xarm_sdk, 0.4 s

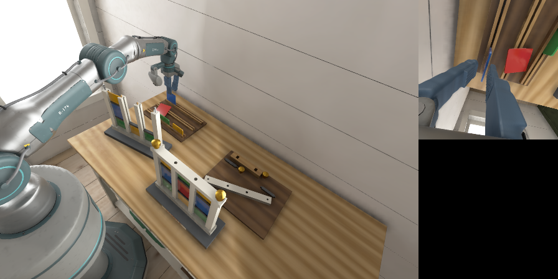R 796 146 840, 3 0 -100, -100 9 -3, 22. Base. Camera 91 -517 1500, 60 32 -73, 56 -82 11
arm.set_servo_cartesian([795.6, 145.8, 840.2, -178.4, 0.2, -95.4])
arm.set_gripper_position(208)
base.move(0.0, 0.0, 0.0)

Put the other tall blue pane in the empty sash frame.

arm.set_servo_cartesian([796.4, 145.5, 815.8, -178.4, 0.2, -95.4])
